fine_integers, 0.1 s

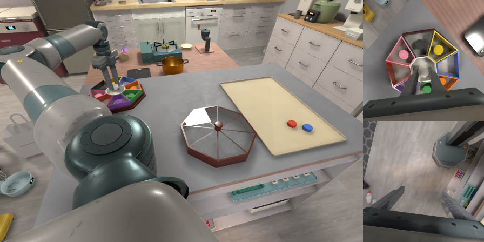R 437 -394 294, 0 0 -100, 0 100 0, 128. L 133 896 66, 0 0 -100, 77 64 0, 35. Base. Head 62 44. Camera 90 74 536, 34 63 -70, 88 -47 0
43740,-39362,29422,-1,-31396,-4,12800,13277,89603,6624,13315,28454,-43,3469,0,0,0,10832,7696

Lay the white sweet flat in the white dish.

43746,-39332,29435,-1,-31399,-9,12800,13344,89620,6343,13312,28458,-44,3300,-9,7,1,10823,7694
